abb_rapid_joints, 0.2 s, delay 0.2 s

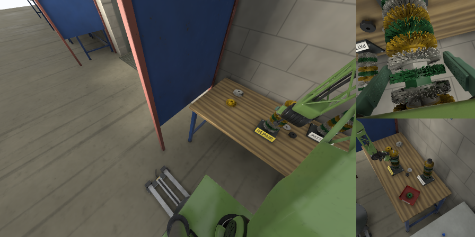R joints -6 35 134 11 -41 -3, 809 49 210, 78 -5 -63, 6 100 0, 104. Torso joints 629. Base. Camera -5 244 801, 44 40 -81, 67 -74 0
MoveAbsJ [-6.1,35.3,134.4,11.3,-40.9,-2.6], vmax, fine, tool0;
g_MoveTo 104.0;
Set_torso [629.3];
Set_base [0.0,0.0,0.0];

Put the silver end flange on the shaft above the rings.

MoveAbsJ [-6.5,31.9,136.8,11.6,-39.1,-2.7], vmax, fine, tool0;
Set_base [-0.1,-0.2,0.0];
